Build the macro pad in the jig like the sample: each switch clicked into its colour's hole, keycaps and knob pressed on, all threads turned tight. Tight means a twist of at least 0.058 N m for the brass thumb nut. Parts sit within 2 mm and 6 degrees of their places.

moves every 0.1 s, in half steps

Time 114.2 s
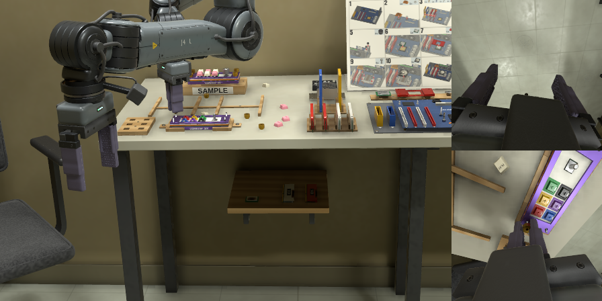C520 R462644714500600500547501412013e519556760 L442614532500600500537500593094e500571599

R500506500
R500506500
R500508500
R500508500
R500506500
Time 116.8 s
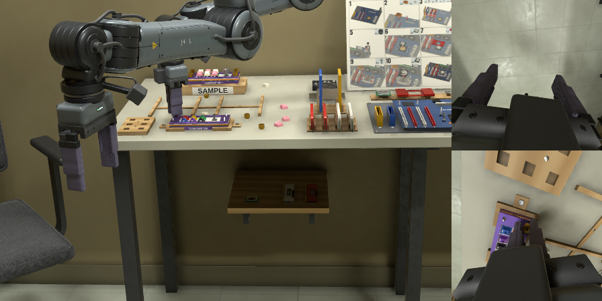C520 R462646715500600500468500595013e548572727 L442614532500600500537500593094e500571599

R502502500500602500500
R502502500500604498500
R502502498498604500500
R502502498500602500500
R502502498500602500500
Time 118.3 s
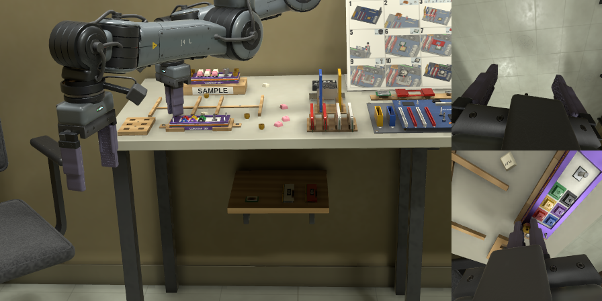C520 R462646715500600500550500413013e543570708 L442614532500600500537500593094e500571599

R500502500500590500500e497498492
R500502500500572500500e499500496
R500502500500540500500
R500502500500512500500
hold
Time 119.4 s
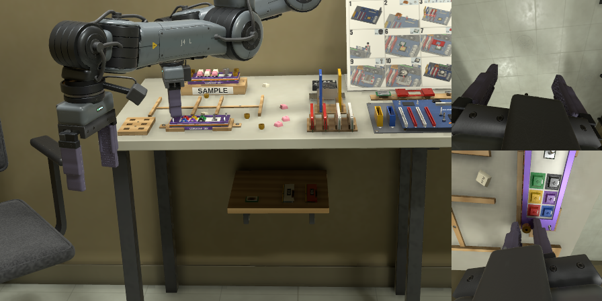C520 R462646714500600500523500403020e544571709 L442614532500600500537500593094e500571599

R500500502500396500500
R500500500498390500500
R500498498498388500500
R500500500500388500500
R500500500500390500500
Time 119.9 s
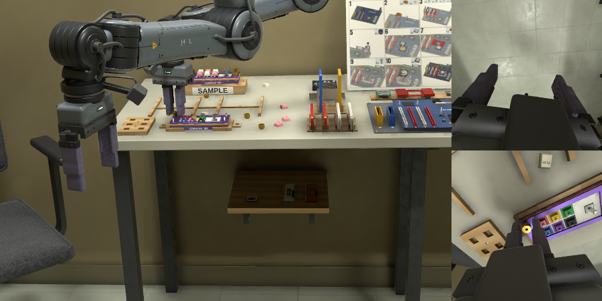C520 R462646714500600500592500462020e549572718 L442614532500600500537500593094e500571599

R500500500498390500500
R500500500498390500500
R500500500500388500500
R498500500500388500500e493500528
R500500500498390498500
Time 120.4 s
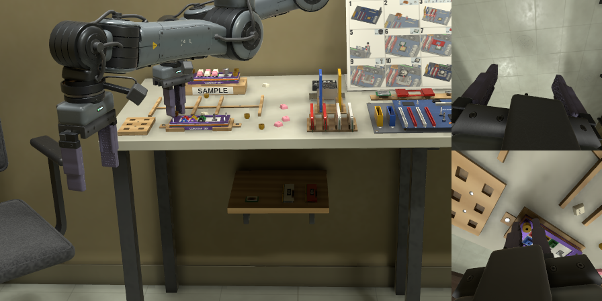C520 R462646714500600501570500571020e550572725 L442614532500600500537500593094e500571599

R500500502500388498500
R500500498500388500500
R500500498498388500500
R500500500498388498500
R500500500500390500500
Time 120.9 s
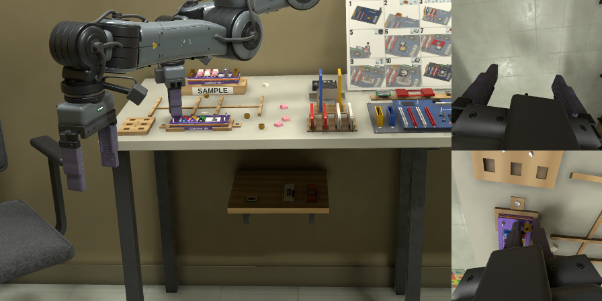C520 R462646714500600500469500595020e545571731 L442614532500600500537500593094e500571599

R500500500500390500500e463490539
R500500500500388498500
R498500500500388498500
R500500498500390500500
R500500500500390500500
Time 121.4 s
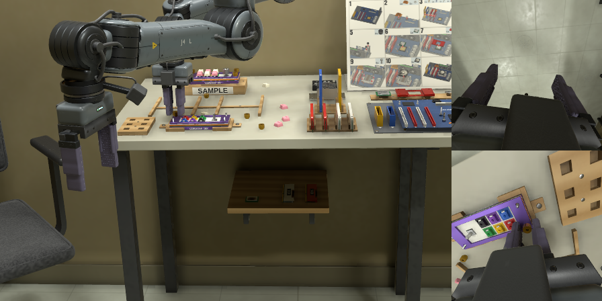C520 R462646714500600501404500528020e534567744 L442614532500600500537500593094e500571599

R500500502500390498500
R500500500500388498500
R500500500498388498500
R500500500498390498500e467474532
R500500500500390500500
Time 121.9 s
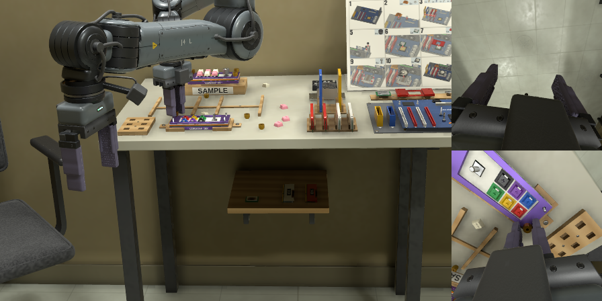C520 R462646715500600500439500421020e523560756 L442614532500600500537500593094e500571599

R500500498500388500500
R498500500500388500500
R498498500498388500500
R500498500498390500500
R500500500500402500500
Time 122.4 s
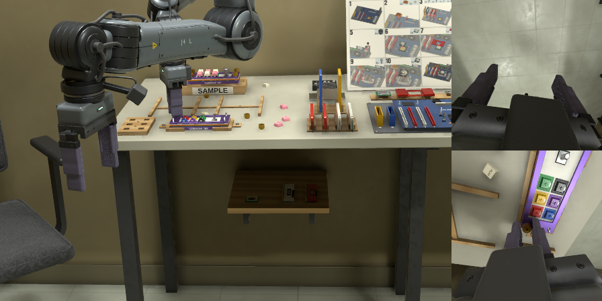C520 R462646714500600500541500409020e513551763 L442614532500600500537500593094e500571599

R502500500500420500500e481484506
R500500498500456500500
R500500500500486500500
hold
hold
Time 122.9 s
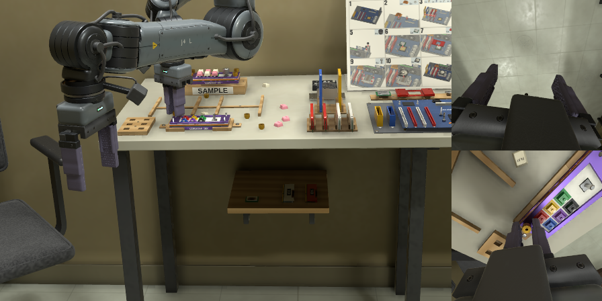C520 R462646714500600500572500431020e511549764 L442614532500600500537500593094e500571599

R500500500500504500486
R500500500500508500500
R500500500500530500500
R500500500500556500500
R502502500500580500500
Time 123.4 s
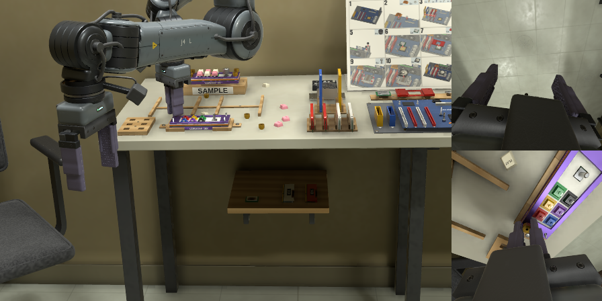C520 R462646714500600500559500419014e513551763 L442614532500600500537500593094e500571599

R502500500500598500500
R502500500500604500500
R500500498500606500500
R500500498500606500500e534530473
R500500498500604500500
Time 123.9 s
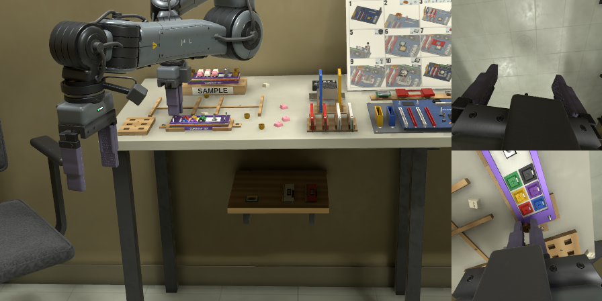C520 R462646714500600500468500405013e521558758 L442614532500600500537500593094e500571599

R500500500500604500500
R500500500500606500500
R500500500500606500500e540528462
R500500500500606500500
R500500500500606500500
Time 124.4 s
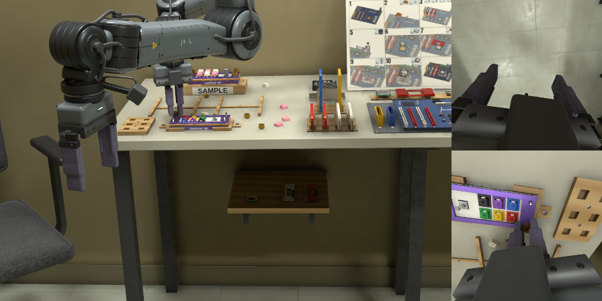C520 R462646715500600500401500488013e531565748 L442614532500600500537500593094e500571599

R500500500500604500500
R500500498500604500500
R500500498500606500500
R500500498500606500500
R500500498500604500500
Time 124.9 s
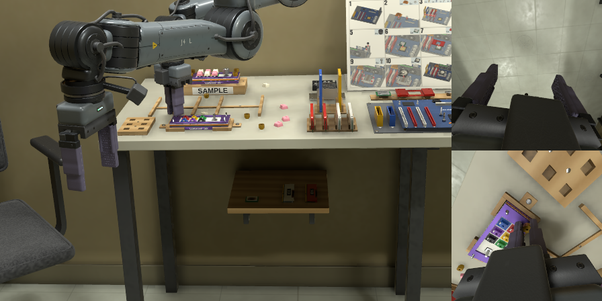C520 R462646715500600500438500578013e541570736 L442614532500600500537500593094e500571599

R500500498500604500500
R500500498500606500500
R500500498500606500500
R500500498500604500500
R500500498500604500500
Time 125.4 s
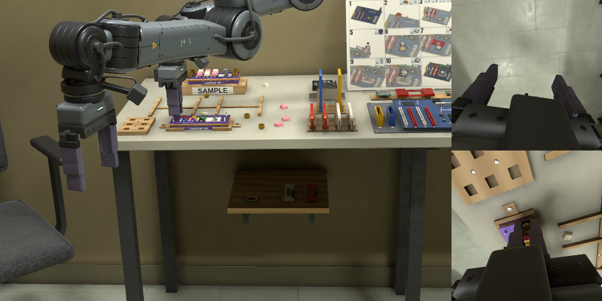C520 R462646715500600500525500597013e548572727 L442614532500600500537500593094e500571599

R500500498502606500500
R500500498502606500500
R500500498500604502500
R500500498500604502500
R500500498500606500500
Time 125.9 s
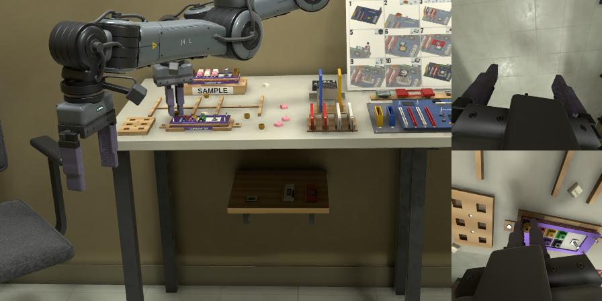C520 R462646715500600500596500529013e550572721 L442614532500600500537500593094e500571599

R500500498500606500500
R500500498500604500500
R500500498500604500500
R500500498500604500500e486498478
R500500498500604500500
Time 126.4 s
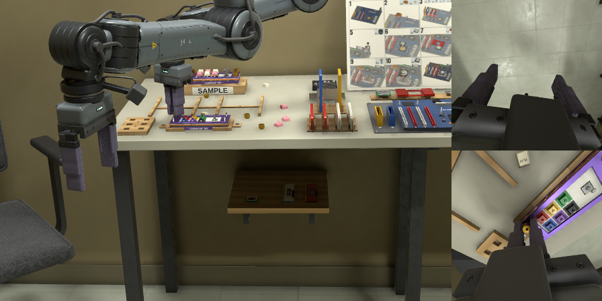C520 R462646715500600500575500433013e548572715 L441614532500600500537500593094e500571599

R500500498502604500500
R500500498502592500500
R500500498500574500500
R500500498500542500500
hold
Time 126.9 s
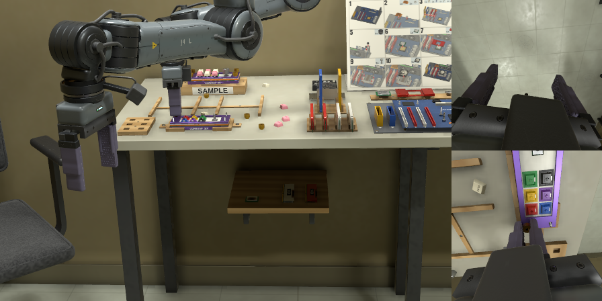C520 R462646715500600500500500400013e543570707 L441614532500600500537500593094e500571599

hold
R500500500502496500510
R500500500502490500507
R500500500500468500500
R500500500500440500500
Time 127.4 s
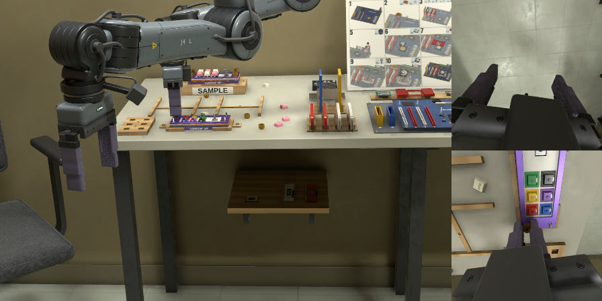C520 R462646714500600500509500400021e544570708 L442614532500600500537500593094e500571599

R498498500500414500500e519508539
R496498501500396500500
R498500502500388502500
R500500500500386500500
R500500498500388500500
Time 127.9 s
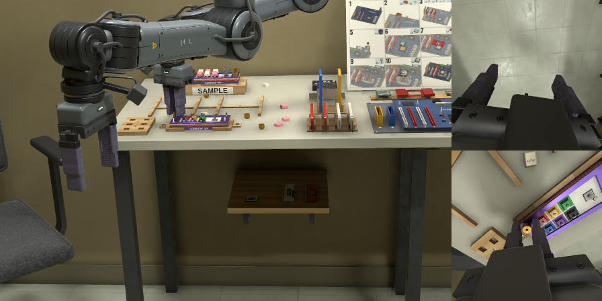C520 R462646714501600501588500452020e549572718 L442614532500600500537500593094e500571599

R496498501498390500500
R500500500498388500500
R500500500498388500500
R500500500500390500500
R498498498500388500500
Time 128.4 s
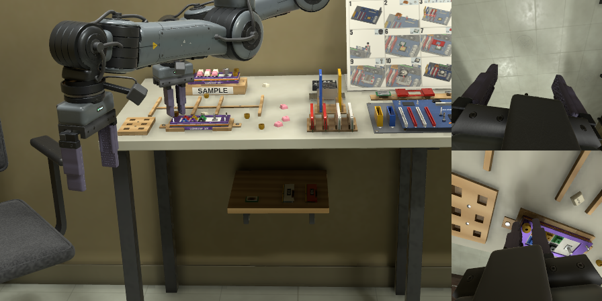C520 R462646715500600501584500555020e550572724 L442614532500600500537500593094e500571599

R500500500500388500500
R500500500500390498500e484498523
R500500500500390498500
R498500500498388500500
R500500500498388500500
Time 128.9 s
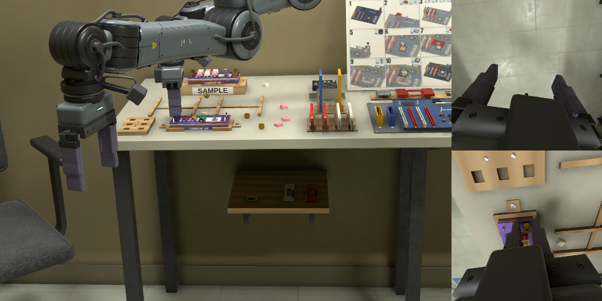C520 R462646715500600500491500600020e546572730 L442614532500600500537500593094e500571599

R500500500500388498500
R500500500500388498500e460490538
R498500498500390500500
R500500500500390500500
R502500500500388498500
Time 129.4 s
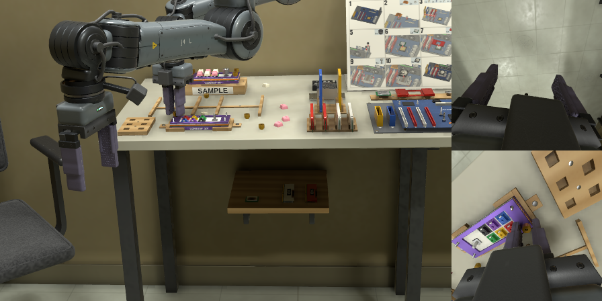C520 R462646714499600501407499538020e536568742 L442614532500600500537500593094e500571599

R500500500500388498500
R500500500500390498500
R500500500500390498500
R500500500498388500500
R500500500498388500500e467474532
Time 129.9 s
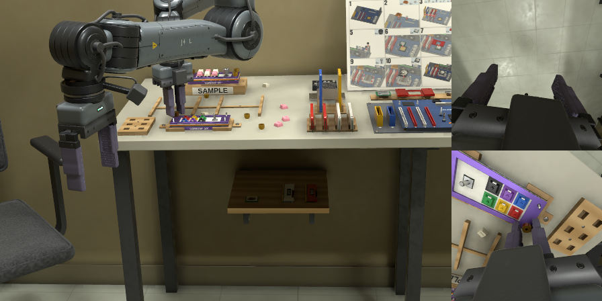C520 R462646714500600500424500436020e524561755 L442614532500600500537500593094e500571599

R500500500500390500500
R500500498500388500500
R500500500500388500500
R500500500500388498500
R500500500500390498500
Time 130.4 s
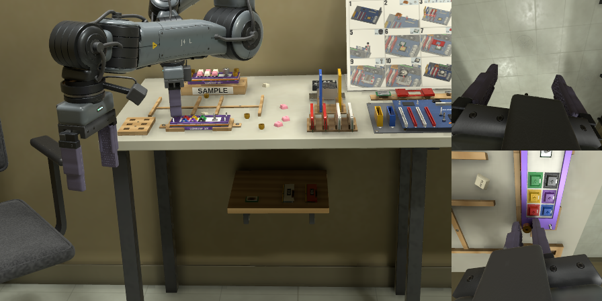C520 R462646714500600500521500402020e515553762 L442614532500600500537500593094e500571599

R498498500498402500500e476478513
R500498500500422500500
R502500500500456500500
R498500498500486500500
R500500500500498500500
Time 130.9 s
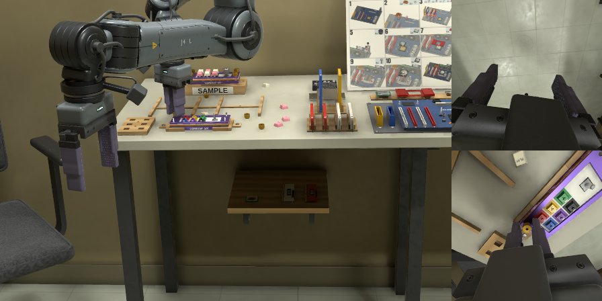C520 R462646714500600500572500430020e510549764 L442614532500600500537500593094e500571599

R500500500
hold
R500500500500502500486
hold
R500500500500508500500
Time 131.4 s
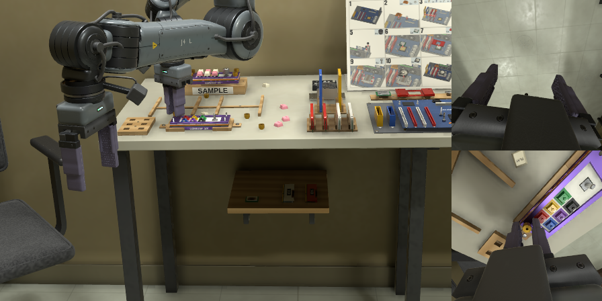C520 R462646714500600500572500430020e510549764 L442614532500600500537500593094e500571599

R500500500500530500500
R500500500500554500500
R500500500500580500500
R500500500500598500500
R500500500500604500500
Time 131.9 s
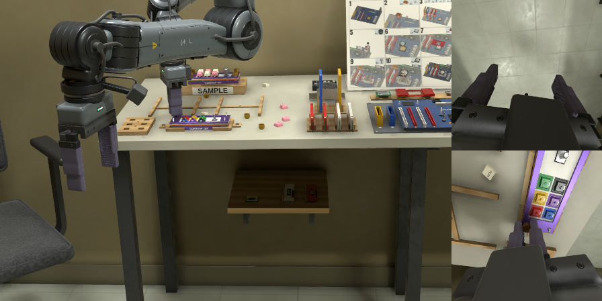C520 R462646715500600500519500402013e515553762 L442614532500600500537500593094e500571599

R500500498500604500500
R500500498500606500500e536530475
R500500498500606500500
R500500500500606500500
R500500502500606500500
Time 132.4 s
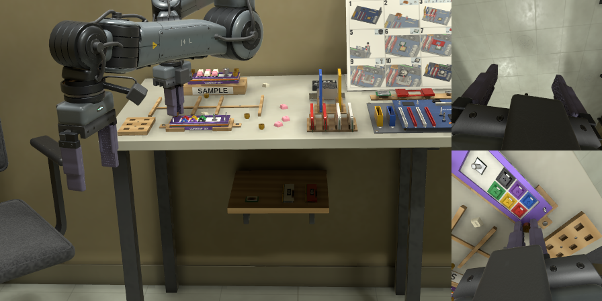C520 R462646714500600500426500432013e524561755 L442614532500600500537500593094e500571599

R500500500500606500500
R500500498500606500500e541528460
R500500498500604500500
R502500500502604500500
R500500500502606500500
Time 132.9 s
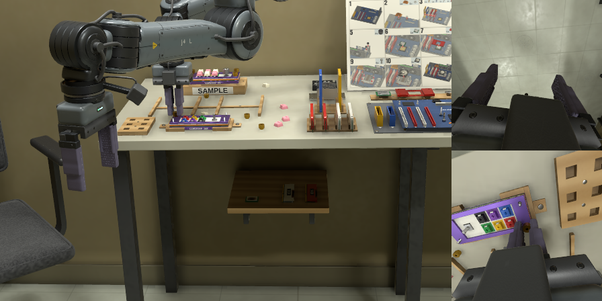C520 R462646715500600500404500528013e534568743 L442614532500600500537500593094e500571599

R500500498500606500500
R500500498500604500500
R500500498500604502500
R500500498500604502500
R500500498500606500500
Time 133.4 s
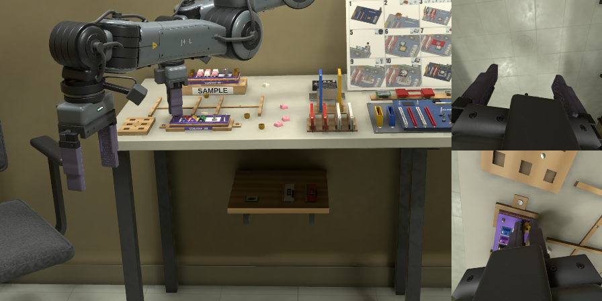C520 R462646715500600500464500593013e544571732 L442614532500600500537500593094e500571599

R500500498500606500500
R500500498500604500500
R500500498500604500500
R500500498500606502500
R500500498500606502500
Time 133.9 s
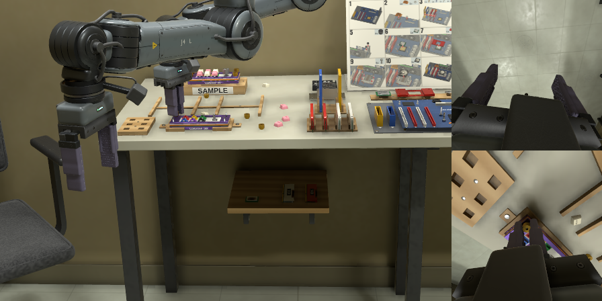C520 R462646715500600500569500572013e549572725 L442614532500600500537500593094e500571599

R500500498500604500500
R500500498500604500500
R500500498500604500500
R500500498500606500500
R500500498500604500500
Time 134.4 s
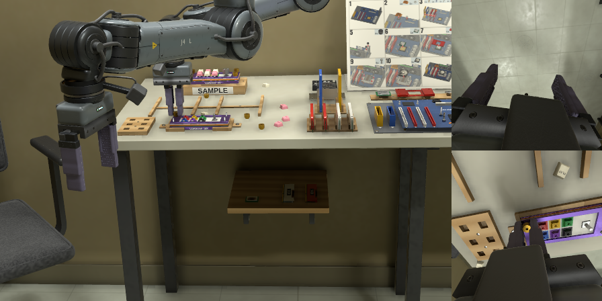C520 R462646715500600500598500478013e550572719 L442614532500600500537500593094e500571599

R500500498500604500500
R500500498502604500500e489498482
R500500498502604500500
R500498498502604500500
R500498498500592500500
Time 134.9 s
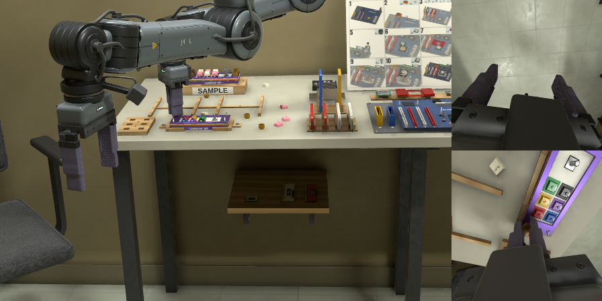C520 R462646715500600500533500406013e546571712 L442614532500600500537500593094e500571599

R500500498500574500500
R500500500502542500500
hold
hold
R500498502500498500510
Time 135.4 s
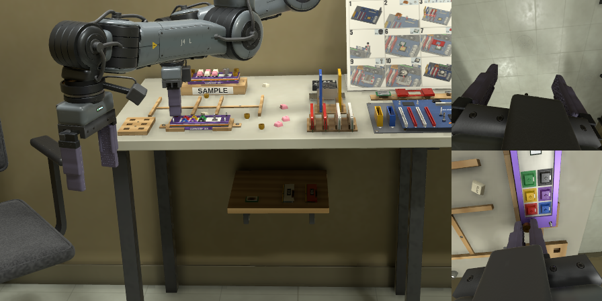C520 R462646714500600500498500400013e543570707 L442614532500600500537500593094e500571599

R500498502500492500507
R500500500500468500500
R500500500500442500500
R500498500500418500500
R500500500500400500500
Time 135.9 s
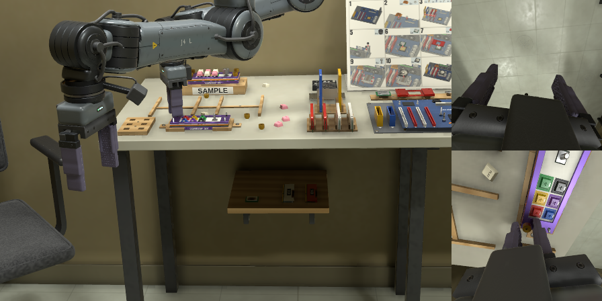C520 R462646714500600500539500408020e546571712 L442614532500600500537500593094e500571599

R498500500500392500500
R500500500500392500500
R500500500500394500500
R500500500498392500500
R498498500498392500500
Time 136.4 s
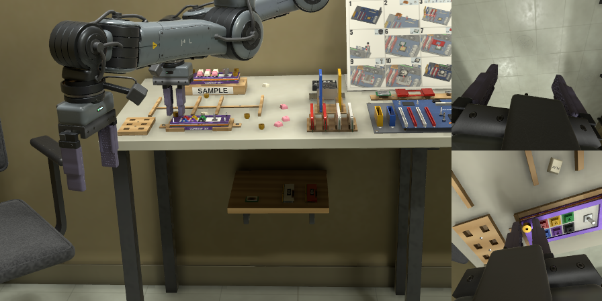C520 R462646714500600500599500488020e549572720 L442614532500600500537500593094e500571599

R500500500498394500500
R500500500500394500500
R500500500500392500500e495500527
R498500500498392500500
R500500502498392500500
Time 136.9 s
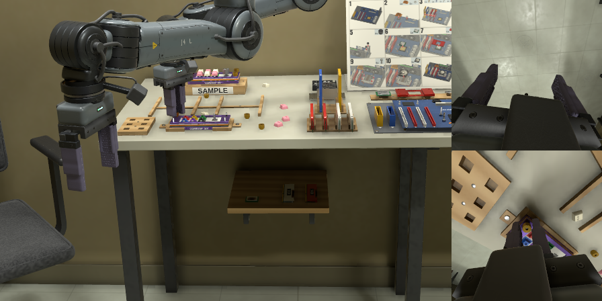C520 R462646715500600500560500580020e549572726 L442614532500600500537500593094e500571599

R500500498500394500500
R500500498500394498500
R500500500500392498500
R498500500500392500500
R500500500500392500500e466492537
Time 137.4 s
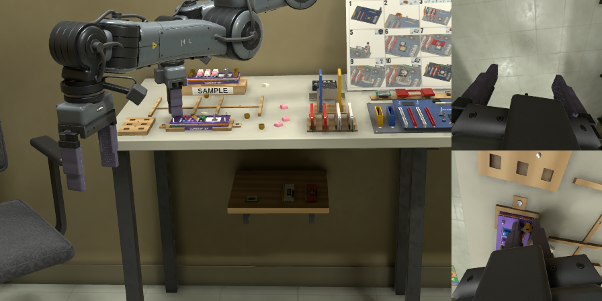C520 R462646714500600501461499592020e544571733 L442614532500600500537500593094e500571599

R500500500500392498500
R500500500500394498500
R500500500498394500500
R500500500500392500500
R500500500500392498500
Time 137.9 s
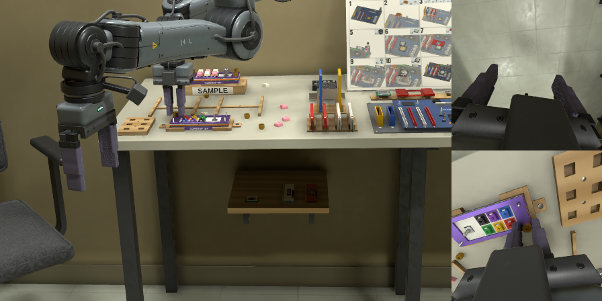C520 R462646714499600501401499511020e533567746 L442614532500600500537500593094e500571599

R500500500500394498500
R500500500500394500500
R500500500500394500500
R500500500498392498500
R500500500500392498500
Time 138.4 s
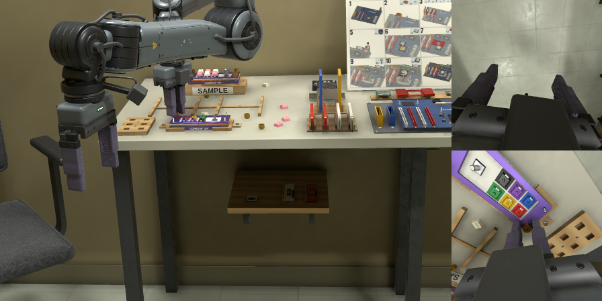C520 R462646714500600500440500420020e522559757 L442614532500600500537500593094e500571599

R500498500500394500500
R500498500498406500500e477480516
R500500500500424500500
R500500498500458500500
R498500498500486500500
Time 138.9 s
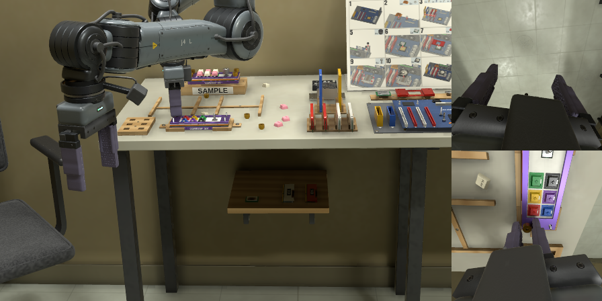C520 R462646714500600501511501401020e516554761 L442614532500600500537500593094e500571599

R500500500
hold
R500500500500502500486
hold
R500500500500508500500
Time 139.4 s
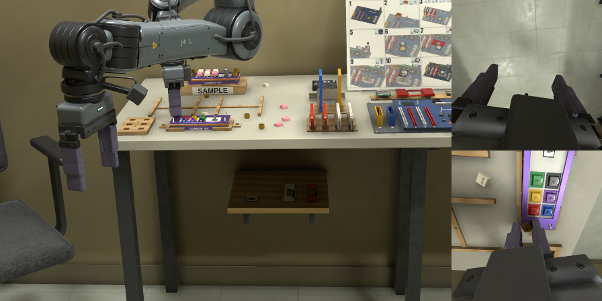C520 R462646714500600501513501401020e515553761 L442614532500600500537500593094e500571599

R500500500500530500500
R500500500500556500500
R500500500500582500500
R500500500500598500500
R500500498500606500500
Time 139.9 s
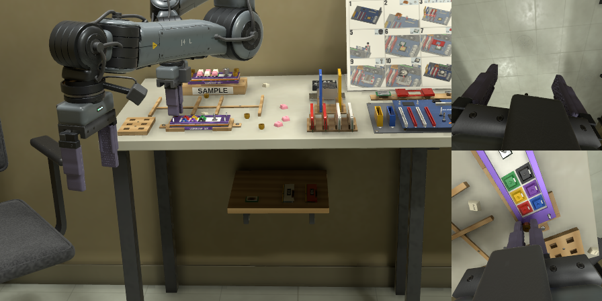C520 R462646715500600500454500411013e520558758 L442614532500600500537500593094e500571599

R500500500500602500500
R502500500500576500500e530522476
R502500500500548500500
R500500500500536500500
R500500500500536500500
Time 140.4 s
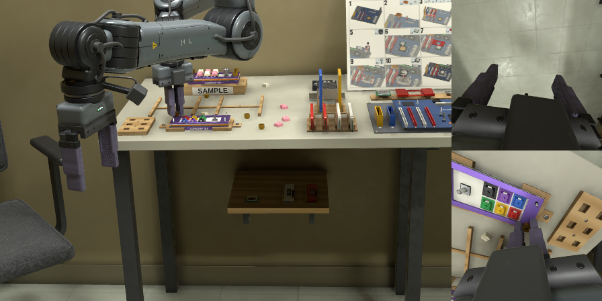C520 R462646714500600500409500458013e527563752 L442614532500600500537500593094e500571599

R500500500500536500500
R500500500500540500500
R500500500500564500500
R500500500500592500500
R500500498500604500500
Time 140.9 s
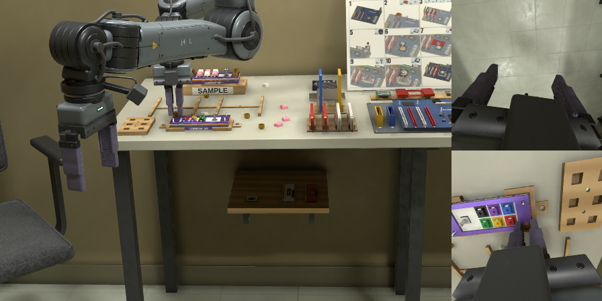C520 R462646715500600500401500515013e532566746 L442614532500600500537500593094e500571599

R500500498500606500500
R500500500500606500500
R500500500502606500500
R500500500502606500500
R500500498500606502500
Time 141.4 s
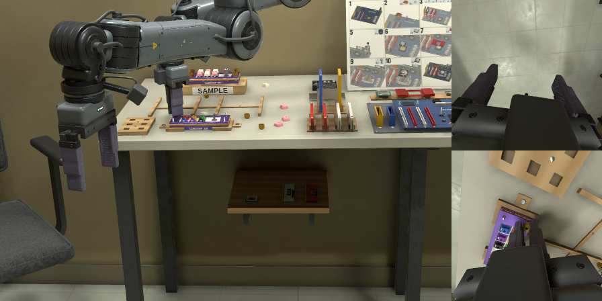C520 R462646715501600500453500588013e542571734 L442614532500600500537500593094e500571599

R500500498500606502500
R500500500500606500500
R500500498500606500500
R500500498500602500500
R500500498500576500500
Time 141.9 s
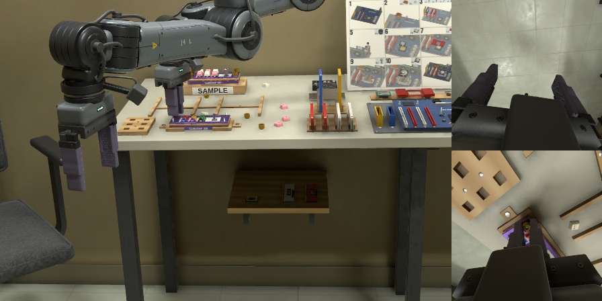C520 R462646715501600500559500581013e549572726 L442614532500600500537500593094e500571599

R500500498500548502500
R500500498500536502500
R500500498500534500500
R500500498500534500500
R500500500500496500500
